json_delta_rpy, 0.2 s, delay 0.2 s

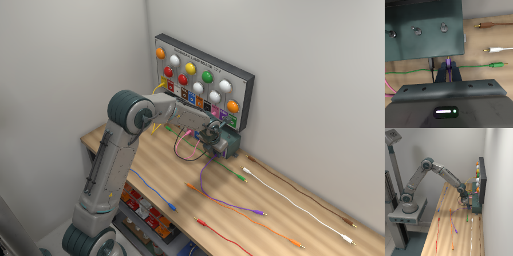R 643 18 41, 33 0 -94, 0 -100 0, 12. Base. Camera -47 -486 960, 54 50 -68, 69 -72 1

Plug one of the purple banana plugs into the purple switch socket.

{"arm": {"position": {"x": 4.8, "y": 0.3, "z": 0.8}, "rotation": {"roll": 0.1, "pitch": -1.0, "yaw": -0.3}, "grip": 0.00}}
